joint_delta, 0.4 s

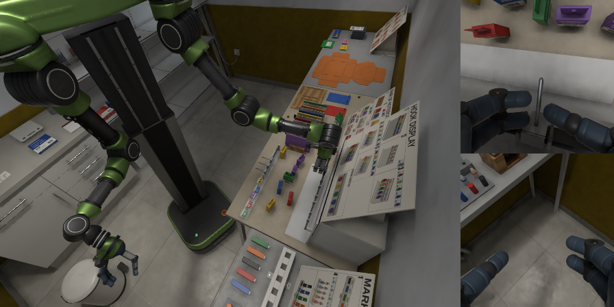R joints 46 -17 114 53 -85 50, 430 -399 195, 60 -22 -77, -34 -94 1, 64, tips 0 -41 145, 12 40 146, -12 40 146. L joints 27 31 59 -26 -87 -94, 583 494 155, 10 -22 -97, -37 90 -25, 12, tips 0 15 129, 12 -14 131, -12 -14 130. Torso joints 811. Base. Camera 829 -101 996, -55 32 -77, 61 78 -12

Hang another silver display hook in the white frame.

R500500500500500500501t500500500i500500500m500500500 L500488537500477489504t500502500i500498500m500498500 B500500500
